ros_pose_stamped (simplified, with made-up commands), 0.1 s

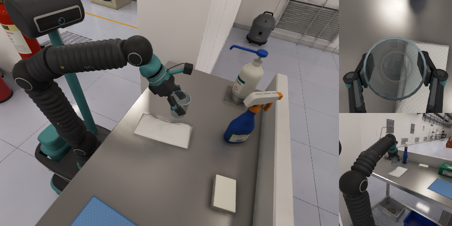R 485 128 970, 58 20 -79, 32 -95 0, 66. Camera 573 -294 1410, -19 63 -76, 92 38 9
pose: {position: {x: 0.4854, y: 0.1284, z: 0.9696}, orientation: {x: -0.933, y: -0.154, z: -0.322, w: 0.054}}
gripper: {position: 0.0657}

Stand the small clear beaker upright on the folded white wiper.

pose: {position: {x: 0.4687, y: 0.0831, z: 0.9656}, orientation: {x: -0.936, y: -0.138, z: -0.320, w: 0.048}}
gripper: {position: 0.0620}
